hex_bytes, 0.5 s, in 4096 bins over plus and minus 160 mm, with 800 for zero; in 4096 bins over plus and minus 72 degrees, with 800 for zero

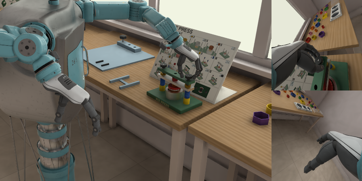R -146 452 718, 0 100 0, 92 0 -40, 96, tips 15 -12 123, 21 106 124, 4 106 125. L 230 555 1274, 2 100 -1, -98 2 18, 35, tips 15 -22 124, 23 -72 125, 7 -72 125. Base. Camera 710, 1 44 90, 100 -1 0

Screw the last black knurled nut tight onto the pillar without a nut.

8008008008008008000008008008008008008008008008008067EF80180C7DE1AFA0D800800800800800800800800800800800800
